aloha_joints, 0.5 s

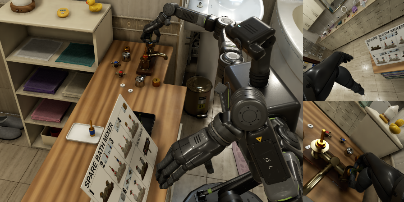R joints 100 108 -87 69 107 -62 -32, 296 -751 891, 0 0 -100, 98 -19 0, 9, tips 17 28 106, 18 62 107, 7 43 74, -10 40 66, -21 39 59. L joints 130 65 -59 93 89 -115 27, 406 392 1215, 0 0 -100, -100 0 0, 96, tips 15 12 123, 21 -106 124, 4 -106 125, -13 -107 122, -28 -104 102. Torso joints 193. Base. Camera 579 870 1838, -14 -76 -64, -99 16 2
[2.267, 1.139, -1.038, 1.620, 1.549, -2.015, 0.465, 1.00, 0.015, 0.012, 0.123, 0.021, -0.106, 0.124, 0.004, -0.106, 0.125, -0.013, -0.107, 0.122, -0.028, -0.104, 0.102, 1.743, 1.889, -1.510, 1.209, 1.866, -1.085, -0.565, 0.10, 0.017, 0.028, 0.106, 0.018, 0.062, 0.107, 0.007, 0.043, 0.074, -0.010, 0.040, 0.066, -0.021, 0.039, 0.059, 0.193, 0.000, 0.000, 0.000]

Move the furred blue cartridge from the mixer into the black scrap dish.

[2.267, 1.139, -1.038, 1.619, 1.549, -2.015, 0.465, 1.00, 0.015, 0.012, 0.123, 0.021, -0.106, 0.124, 0.004, -0.106, 0.125, -0.013, -0.107, 0.122, -0.028, -0.104, 0.102, 1.741, 1.888, -1.497, 1.207, 1.861, -1.095, -0.562, 0.00, 0.018, 0.035, 0.104, 0.019, 0.056, 0.105, 0.007, 0.043, 0.068, -0.010, 0.040, 0.060, -0.020, 0.040, 0.054, 0.193, 0.000, 0.000, 0.000]
